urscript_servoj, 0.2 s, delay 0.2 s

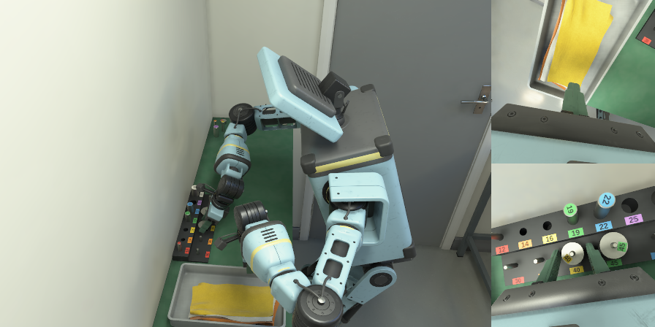R joints 103 10 -105 100 -131 79 -80, 493 16 25, 49 0 -87, -1 -100 0, 49. L joints 105 78 -80 142 -87 94 -106, 304 309 152, 0 0 -100, 17 -99 0, 0. Torso joints 455. Base. Camera 244 1122 1148, 7 -79 -60, -100 -9 0
servoj([1.7904, 0.1718, -1.8305, 1.7467, -2.2813, 1.3761, -1.3991]) # right
rq_move(142) # right
servoj([1.8362, 1.3673, -1.3964, 2.4855, -1.5164, 1.6354, -1.8573]) # left
rq_move(255) # left
set_torso([0.455])
set_base([0.000, 0.000, 0.0000])

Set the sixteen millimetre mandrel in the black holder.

servoj([1.8260, 0.1825, -1.8042, 1.7758, -2.2431, 1.4025, -1.4083]) # right
